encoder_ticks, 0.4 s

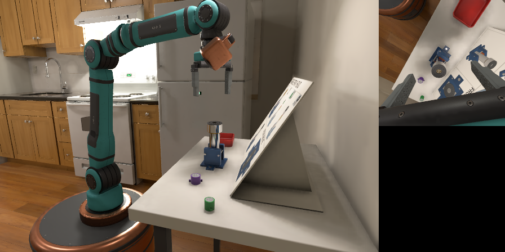R joints 31 3 83 0 94 28, 598 -319 227, 0 0 -100, 85 52 0, 110. Camera 566 -1076 285, -6 97 -22, 100 5 -2
2397,2083,2993,2049,3113,2365,110

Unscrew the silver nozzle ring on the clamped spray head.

2418,2098,2996,2049,3096,2512,76
